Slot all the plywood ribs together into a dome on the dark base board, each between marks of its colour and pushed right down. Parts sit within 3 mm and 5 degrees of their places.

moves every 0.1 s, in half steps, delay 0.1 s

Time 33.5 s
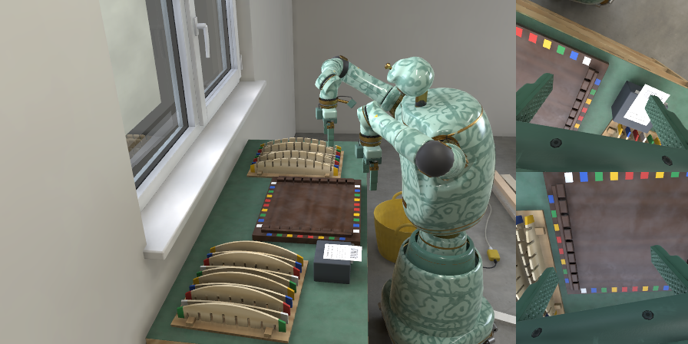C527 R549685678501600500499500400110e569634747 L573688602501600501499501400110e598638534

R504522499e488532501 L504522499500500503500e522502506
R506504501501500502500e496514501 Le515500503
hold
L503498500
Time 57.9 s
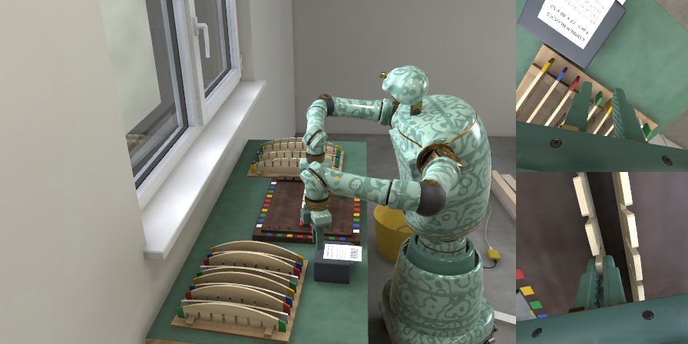C527 R535729659501600499402501520005e552668729 L525709550500600500519500402025e594663528

hold
R500500500
R500500500500500500520
hold
hold
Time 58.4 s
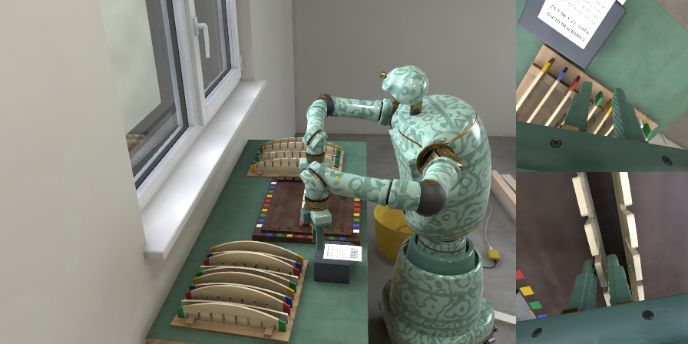C527 R535729659501600499402501520025e552668729 L525709550500600500519500402025e594663528

R501498502
R501496502
R501486502
R502474499
R502458499
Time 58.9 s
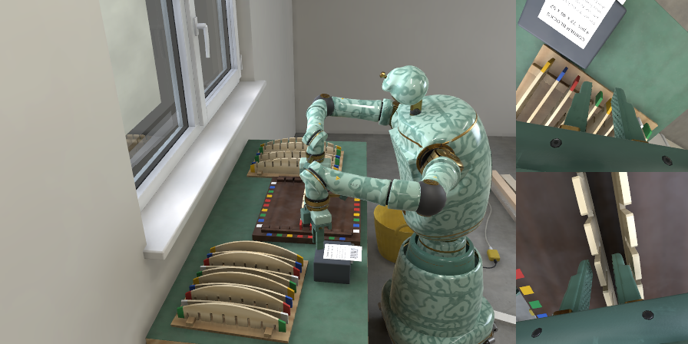C527 R535728659501600499402501520025e552668729 L525709550500600500519500402025e594663528

R501446502
R498442517
R496442534500502500500
R492454552500516500500
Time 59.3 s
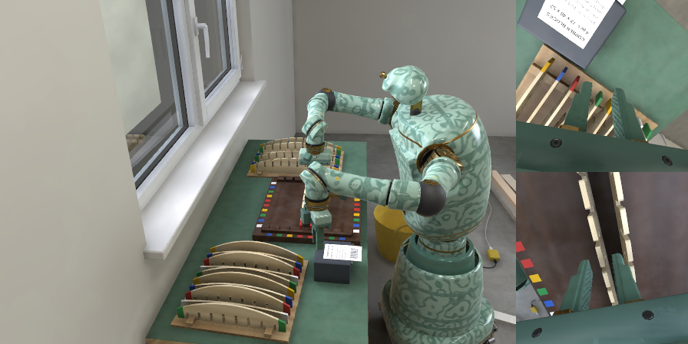C527 R534718660500600499402500520025e553661730 L525709550500600500519500402025e594663528

R491466563500530500500
R488478570502538499500
R488484573502540499500
R488490573502540499500
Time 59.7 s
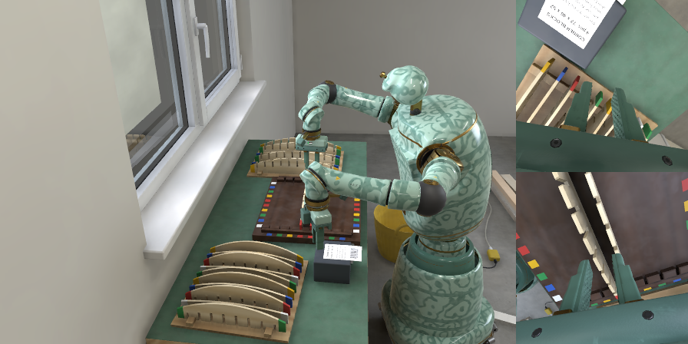C527 R532710672500600499407501537025e557657741 L525709550500600500519500402025e594663528

R488494573500538500500
R487494574500538500500
R488494575501538502500
R487494574503538500500
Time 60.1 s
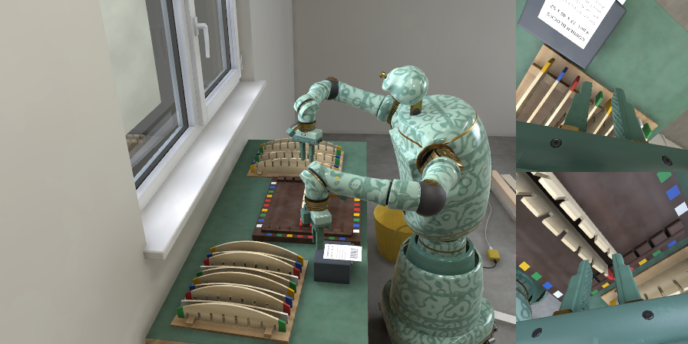C527 R530708688500600499422501563025e562658753 L525709550500600500519500402025e594663528

R488494573502538499500
R488494573500538500500
R487494574500538500500
R487494574500540500500
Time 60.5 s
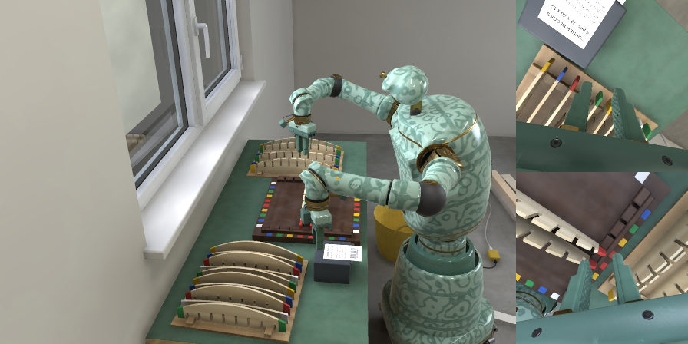C527 R527707704500600499443501582025e568659763 L525709550500600500519500402025e594663528

R488494573503538500500
R488494573503538500500
R488494573500538500500
R488496570500538500500
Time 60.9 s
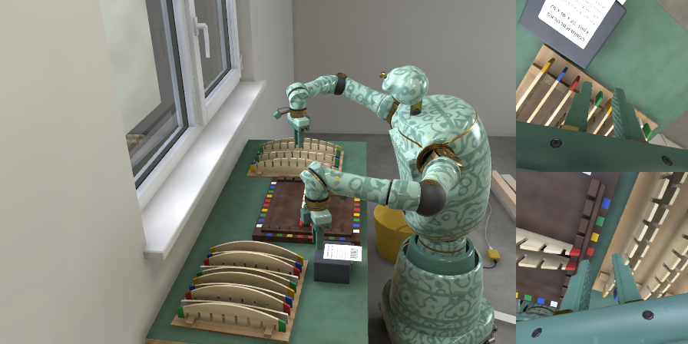C527 R524706720500600500468500595025e574659771 L525709550500600500519500402025e594663528

R491496563500538500500
R491496553502540499500
R493496543503540500500
R495496532501538502500
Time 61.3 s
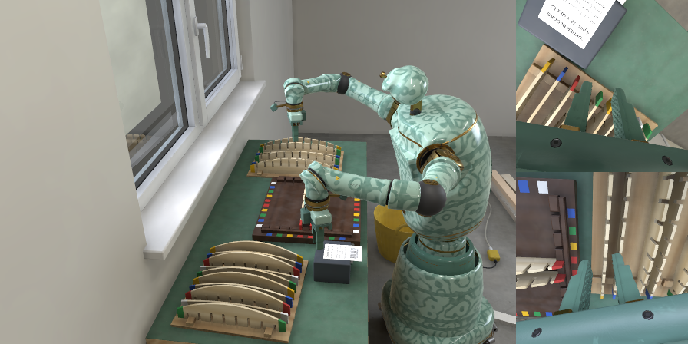C527 R522706733500600499497501600025e579661776 L525709550500600500519500402025e594663528

R497496522500534500500
R499498511500522500500
hold
hold
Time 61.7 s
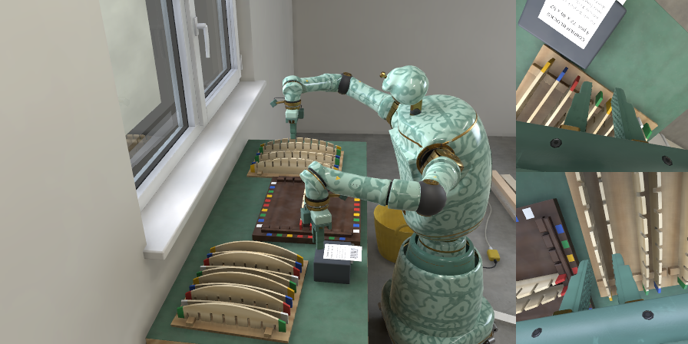C527 R521705739500600500521500598025e581661777 L525709550500600500519500402025e594663528

hold
R500516497
R499536493
R499556488
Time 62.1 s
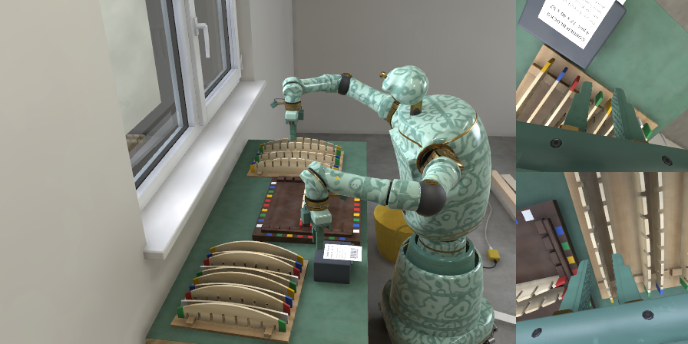C527 R521708738500600500521500598025e580662778 L525709550500600500519500402025e594663528

R497568487
R497576487
R499574488
R499564493
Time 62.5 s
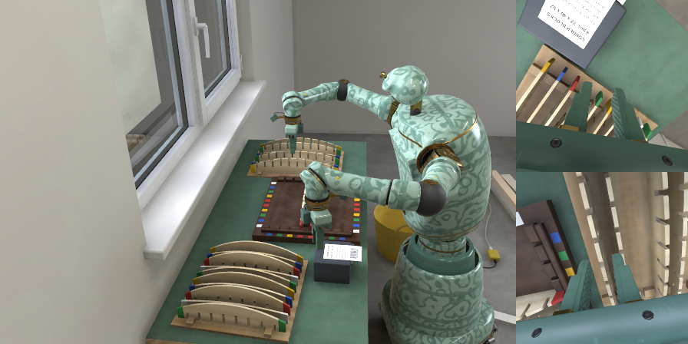C527 R520723735500600500521500598025e579669778 L525709550500600500519500402025e594663528

R500552497
R502540499
R502526499
R500512500
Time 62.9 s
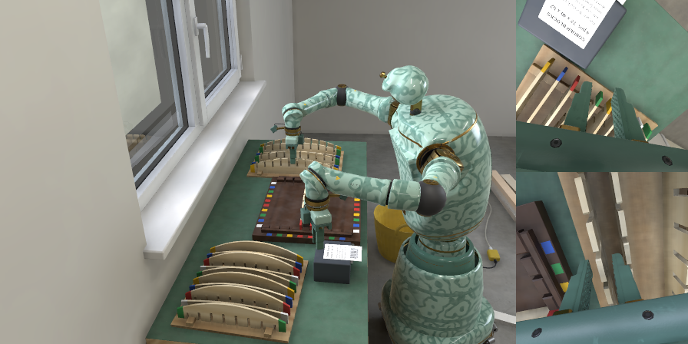C527 R520734735500600500521500598025e578674777 L525709550500600500519500402025e594663528

R501502502
hold
R502500499500500500475
hold
hold
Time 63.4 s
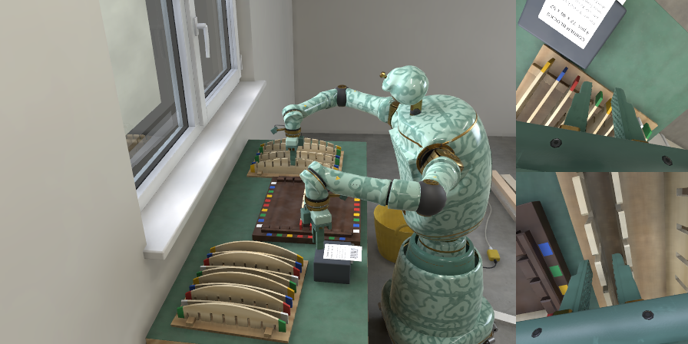C527 R520735735500600500521500598016e578675778 L525709550500600500519500402025e594663528

R501498502
hold
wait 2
R502488499
R502476499
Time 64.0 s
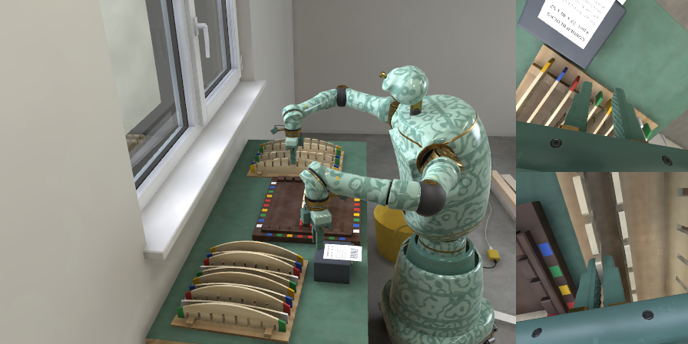C527 R520735735500600500521500598005e578675778 L525709550500600500519500402025e594663528

R502462499
R501452502
R502444499
R501438494500498500500
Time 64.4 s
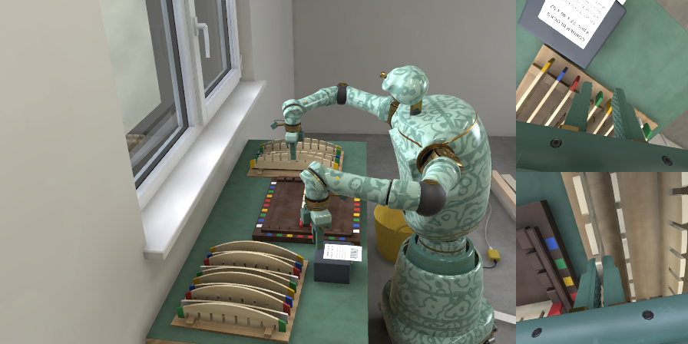C527 R520728735500600500521500598005e578672778 L525709550500600500519500402025e594663528

R500438480500484500500
R501442466500470500500
R500456452500462500500
R500466442500460500500
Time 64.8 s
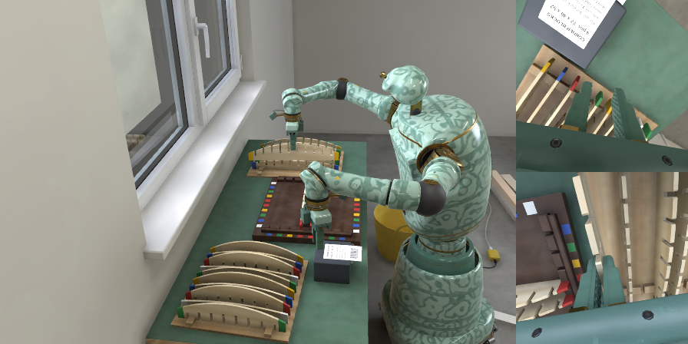C527 R520716732500600500513500599005e576666775 L525709550500600500519500402025e594663528

R498478436500462500500
R500484434500462500500
R500492432500462500500
R500496432500462500500
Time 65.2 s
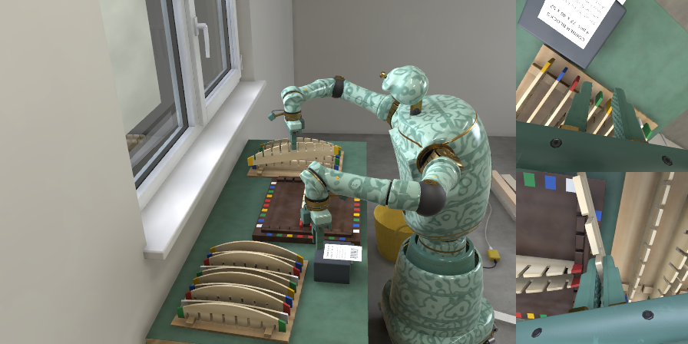C527 R519710718500600500481500598005e570662768 L525709550500600500519500402025e594663528

R500498432500462500500
R500498432498462501500
R501498433498462501500
R500498434500462500500
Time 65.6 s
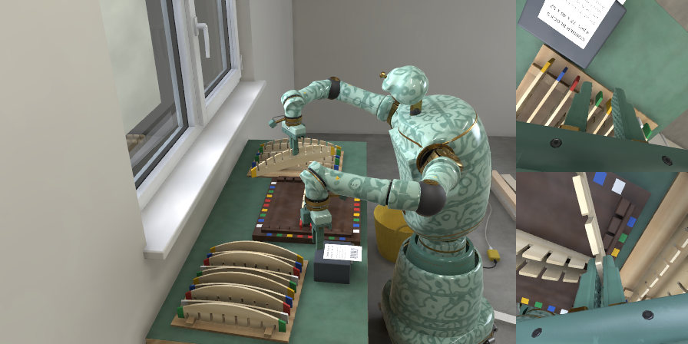C527 R519709705500600500457500590005e564660758 L525709550500600500519500402025e594663528

R498498433500462500500
R500498432498462501500
R500500432498462501500
R498500433500462500500
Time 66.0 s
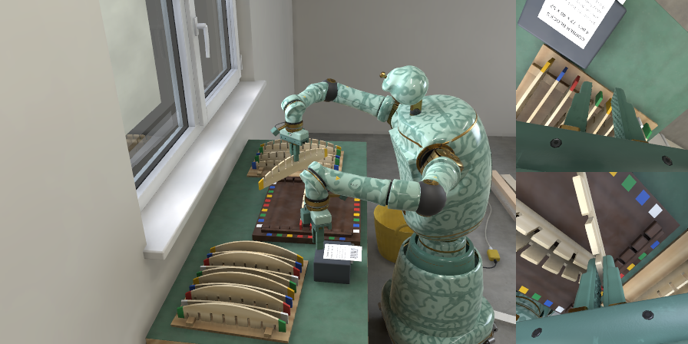C527 R518709688500600500431500572005e559659748 L525709550500600500519500402025e594663528

R498504433500462500500
R500508434498462501500
R501518436498462501500
R500524442498462501500
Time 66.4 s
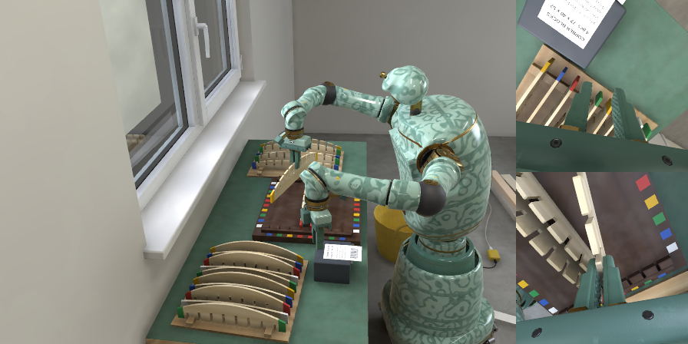C527 R518711674500600500413500549005e555658735 L525709550500600500519500402025e594663528

R499534453500462500500
R500538467500464500500
R501536482498478501500
R501534492498492501500
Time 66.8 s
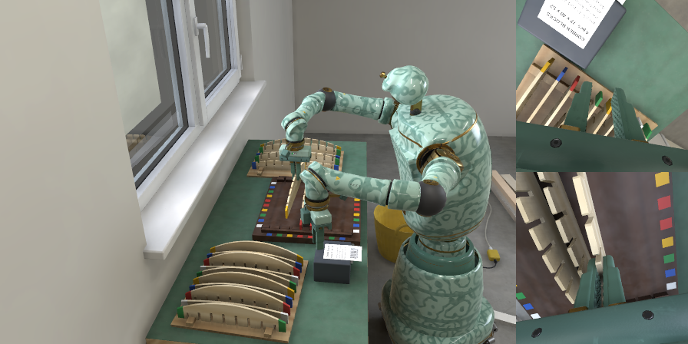C527 R517718663501600500403501523005e553661726 L525709550500600500519500402025e594663528

R502526499
R502518499
hold
R503502500
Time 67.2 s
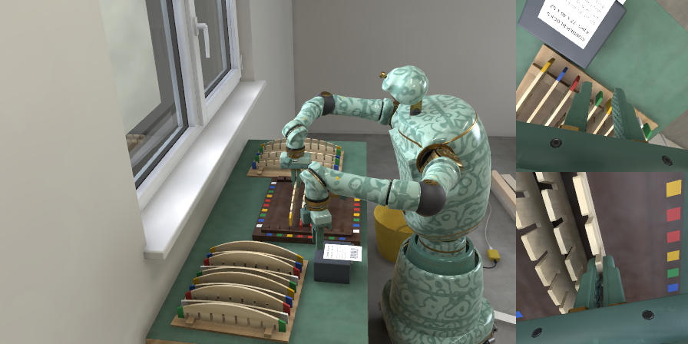C527 R517723662500600500402500519005e552665726 L525709550500600500519500402025e594663528

R501498502
hold
hold
R502502499
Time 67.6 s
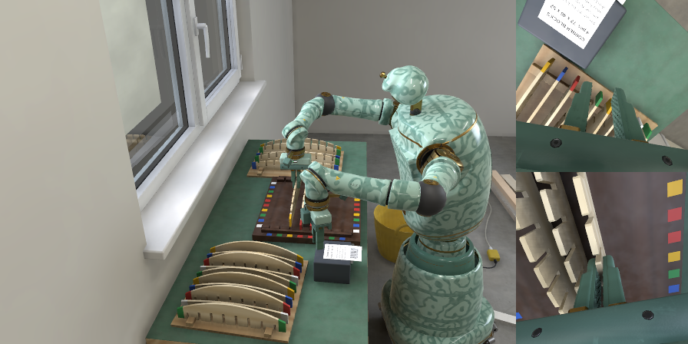C527 R517724662500600500402500520005e552665726 L525709550500600500519500402025e594663528

R502506499497500500500
R501510502496500501500
R501510502
R502508503497500500500
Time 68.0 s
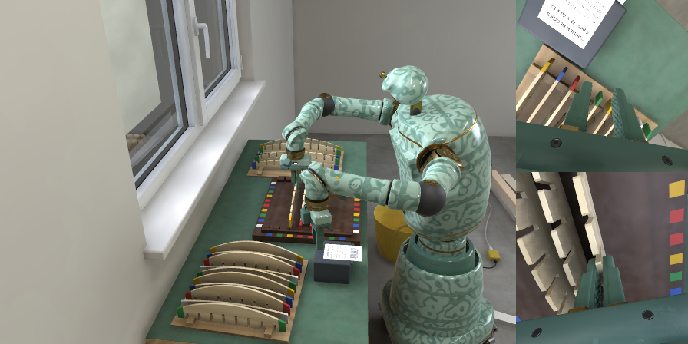C527 R517726662500600498402500520005e552666727 L525709550500600500519500402025e594663528

R501504504497500500500
R501502504
R502504503
R501508502501500502500
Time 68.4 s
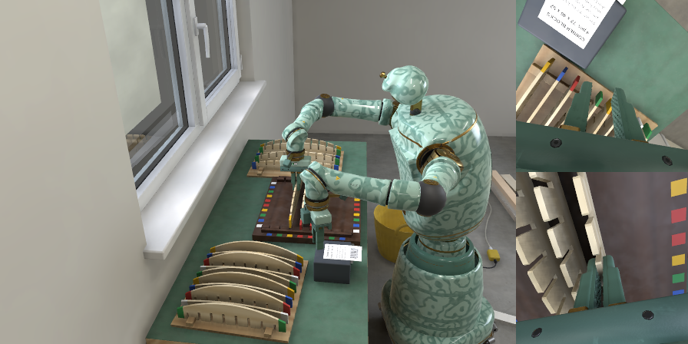C527 R517727663500600497402501520005e552668728 L525709550500600500519500402025e594663528

R500510500503500500500
R502512499504500499500
R502514499504500499500
hold
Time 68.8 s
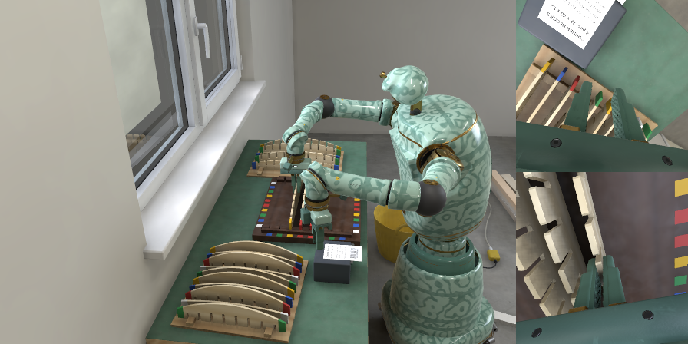C527 R517730663500600499402501520005e551669727 L525709550500600500519500402025e594663528

R500504500
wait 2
R500502500
R500500500500500500520
hold
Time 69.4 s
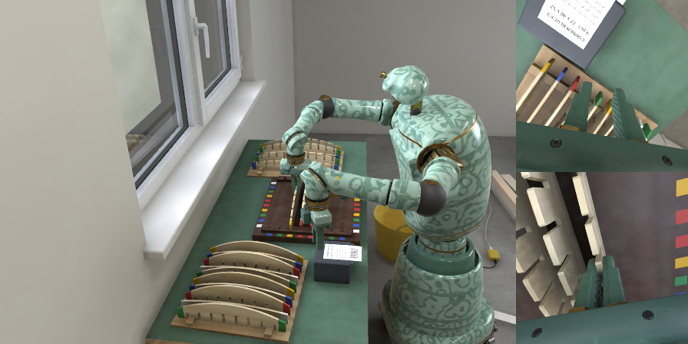C527 R517730662501600500402501520005e551669726 L525709550500600500519500402025e594663528

hold
hold
R503494500
R501476502
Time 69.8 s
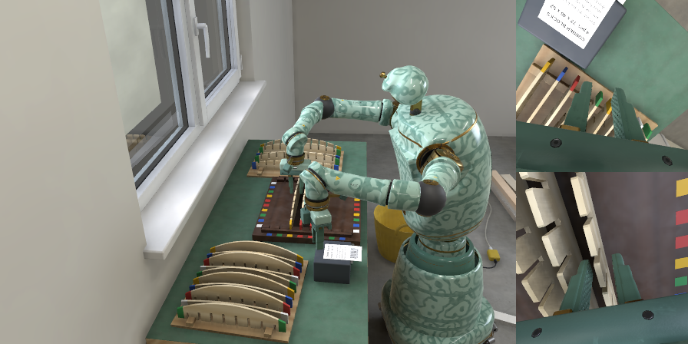C527 R517730662501600500402501520025e551669726 L525709550500600500519500402025e594663528

R501452502
R502426506
R504410515
R507420548
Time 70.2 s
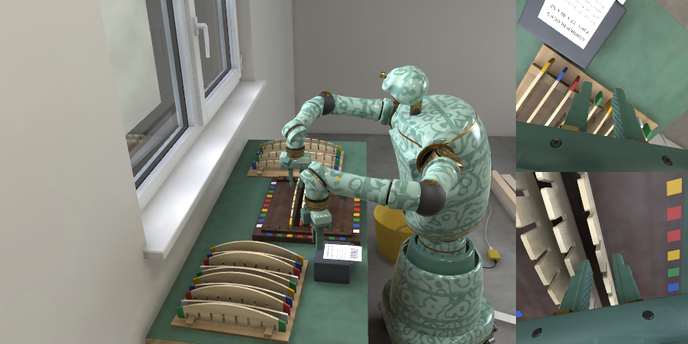C527 R517721663501600500402501520025e552663726 L525709550500600500519500402025e594663528

R510442581500504500500
R511468603500516500500
R514484609500530500500
R515492610502538499500
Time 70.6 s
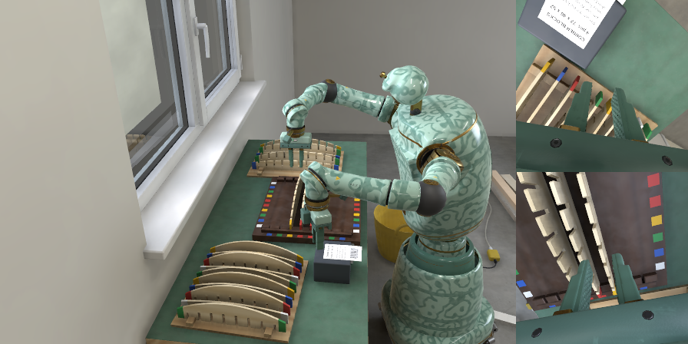C527 R519708678500600499403500524025e557655740 L525709550500600500519500402025e594663528

R515496610502540499500
R513498611502540499500
R512498613502538499500
R514498613502538499500
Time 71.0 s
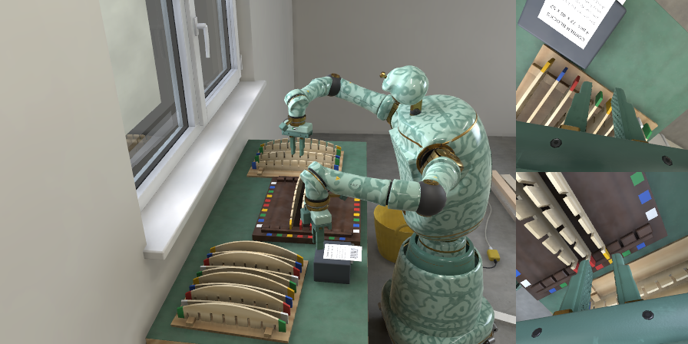C527 R522707701500600499414500550025e566656759 L525709550500600500519500402025e594663528

R514498613502540499500
R513498611502540499500
R513498611500540500500
R513498614500540500500
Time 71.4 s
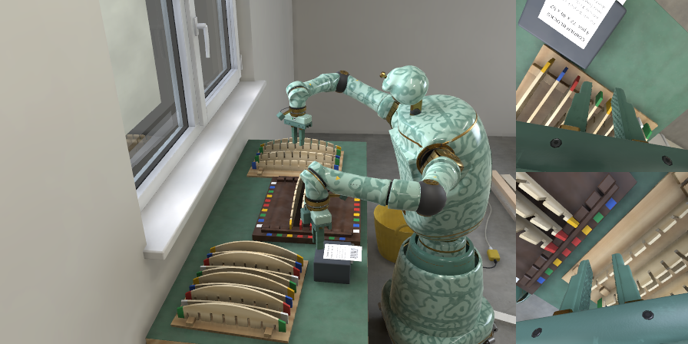C527 R525706724500600499431500573025e577658774 L525709550500600500519500402025e594663528

R513500611502540499500
R512498610502540499500
R512498613502540499500
R513498611503538500500
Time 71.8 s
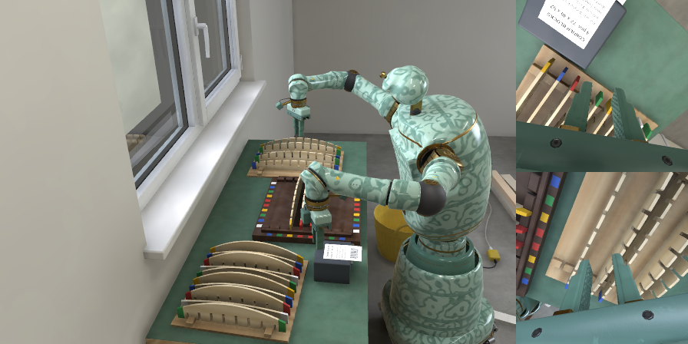C527 R527706745500600499452501588025e590661784 L525709550500600500519500402025e594663528

R514498613503538500500
R513498611502540499500
R512498610502540499500
R511498603502540499500
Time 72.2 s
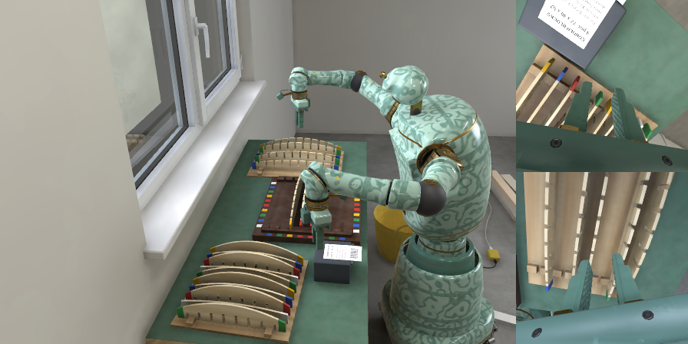C527 R530705771500600499482501598025e599664789 L525709550500600500519500402025e594663528

R512498590502538499500
R507500568503540500500
R506500546503536500500
R504500525502524499500
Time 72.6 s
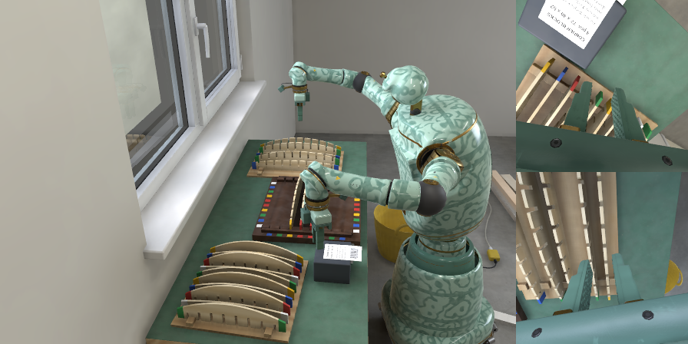C527 R532705790500600499511501599025e603665791 L525709550500600500519500402025e594663528

hold
hold
hold
R500516497
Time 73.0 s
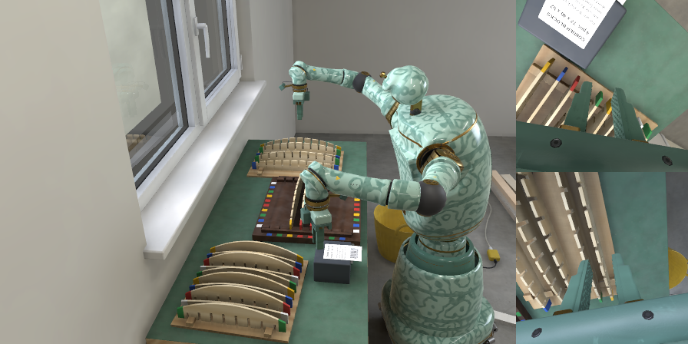C527 R533705793501600500521500598025e603665791 L525709550500600500519500402025e594663528

R499534493
R499556488
R497570487
R497576487
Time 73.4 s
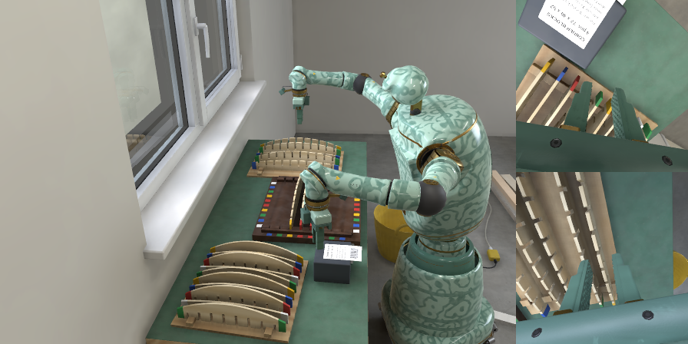C527 R532712792501600500521500598025e603668791 L525709550500600500519500402025e594663528

R499574488500500503500
R499566493
R500554497
R502538499
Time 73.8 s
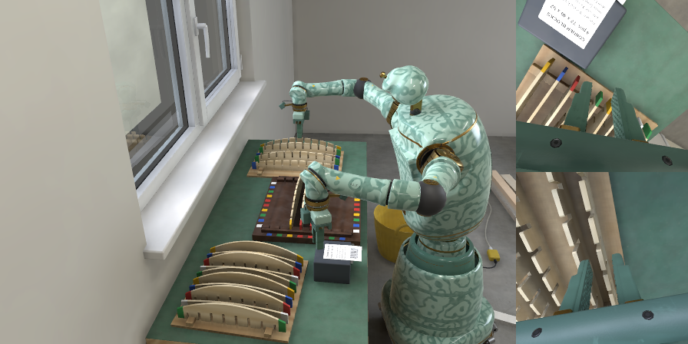C527 R532728789500600500521500598025e604673792 L525709550500600500519500402025e594663528

R502526499
R502512499
hold
hold
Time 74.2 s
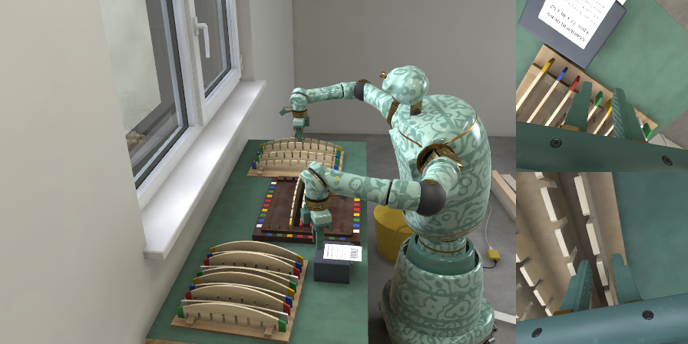C527 R532735789500600500521500598025e604675792 L525709550500600500519500402025e594663528

R501498502500500500475
hold
hold
hold
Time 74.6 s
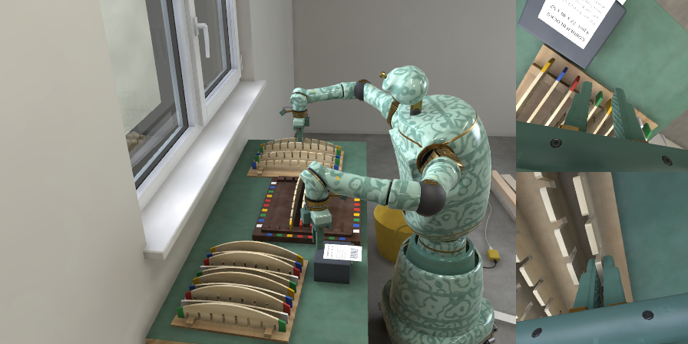C527 R532735789500600500521500598005e604675792 L525709550500600500519500402025e594663528

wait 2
R500478500
R500454500
R502426499
R504408495
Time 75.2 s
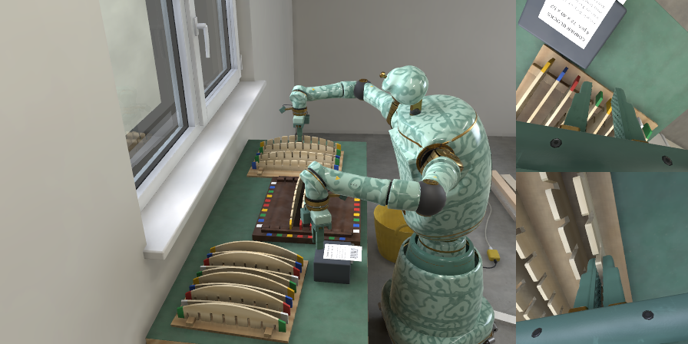C527 R532732789500600500521500598005e604674792 L525709550500600500519500402025e594663528

R504404476
R506412452500496500500e492466493 Le501500502
R508434425502484499500e489468493 Le501500502
R510458406502470499500
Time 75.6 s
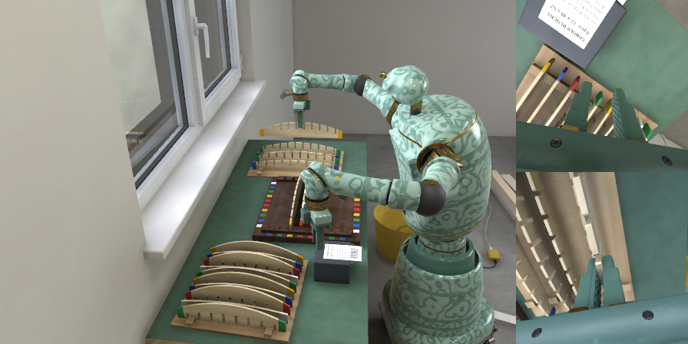C527 R532711784499600500520500598005e604668792 L525709550500600500519500402025e594663528

R512480395499462498500
R512492392499460498500
R512498392499462498500
R514498391497462500500
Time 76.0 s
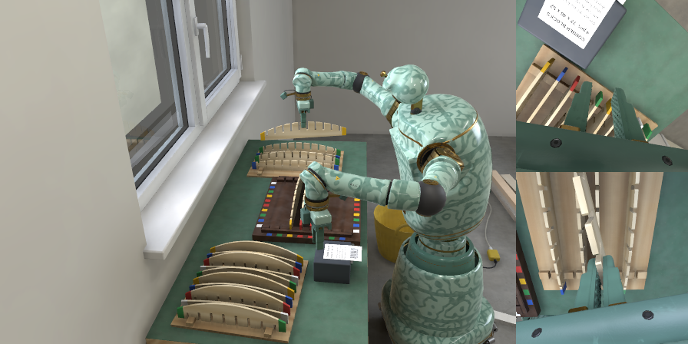C527 R534706763500600501495499600005e600665790 L525709550500600500519500402025e594663528

R514500391497460500500
R512500389500460500500
R512500392500462500500e451480470
R511498390497460500500e448478462
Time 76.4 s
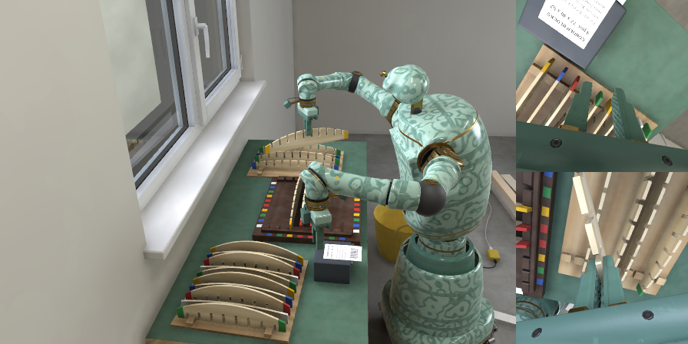C527 R536706740500600501468499595005e591662785 L525709550500600500519500402025e594663528

R511500390497460500500e446480456
R512500389497460500500e441486450
R514500391497460500500 Le501494502
R514500391499460498500
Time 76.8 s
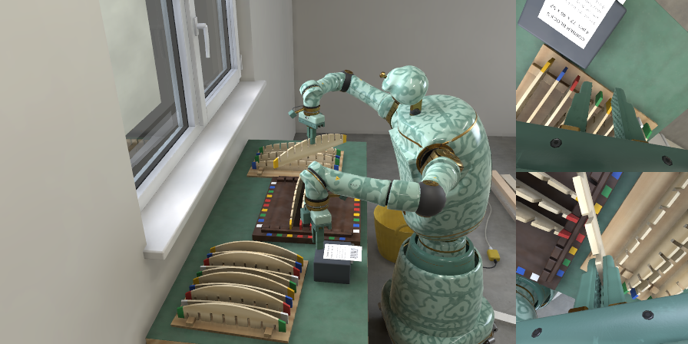C527 R538705717500600500442500581005e580658776 L525709550500600500519500402025e594664528

R512498392498462501500
R512500392498462501500
R511500390497460500500
R512500389499460498500
